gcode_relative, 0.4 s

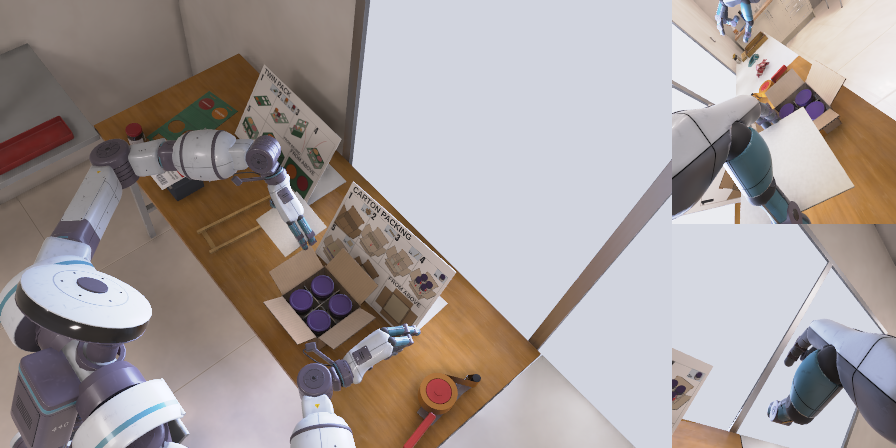R 692 -358 360, 80 -19 -57, 56 -13 82, 44, tips 21 14 153, 22 102 155, 9 54 93. L 718 148 233, 12 0 -99, 2 100 0, 119, tips 22 30 142, 30 -141 147, 6 -141 148. Base. Camera 139 -677 1828, 36 40 -84, 78 -62 5

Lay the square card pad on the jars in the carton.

T2 G91 G1 X-18.8 Y-84.6 Z-12.6 A-0.1 B-2.8 C0.7 S119.0
